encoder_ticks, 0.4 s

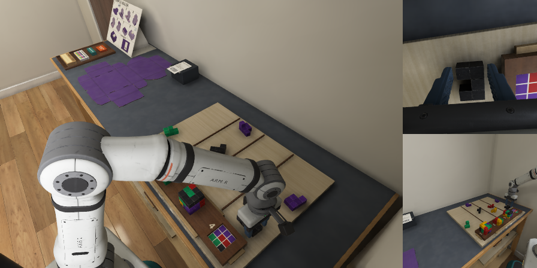R joints 38 12 112 0 56 69, 414 -279 44, 0 0 -100, -96 29 0, 47. Torso joints 289. Camera 88 -397 725, 54 49 -69, 62 -78 -6
2484,2189,3317,2049,2687,2828,47,289

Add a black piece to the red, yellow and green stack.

2484,2194,3326,2050,2669,2827,47,289
